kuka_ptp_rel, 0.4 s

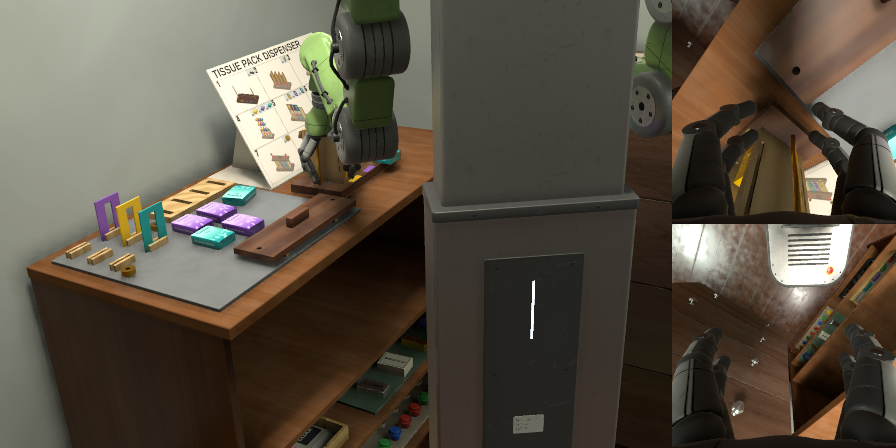R joints -17 -56 54 114 121 147 48, 261 -143 150, 0 0 -100, 0 100 0, 126, tips 18 -74 147, 18 74 147, -18 74 147, -18 -74 147. L joints 12 -2 11 102 131 134 41, 447 271 73, 8 0 -100, -21 98 -1, 59, tips 18 38 147, 18 -38 147, -18 -38 147, -18 38 147. Torso joints 765. Base. Camera -1165 266 672, 91 0 -41, -3 -100 -7

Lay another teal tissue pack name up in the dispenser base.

R: PTP_REL {A1 -0.04, A2 -0.03, A3 -0.02, A4 0.05, A5 -0.01, A6 0.00, A7 0.04}
L: PTP_REL {A1 14.01, A2 5.98, A3 0.95, A4 -9.39, A5 2.96, A6 -2.28, A7 -28.65}
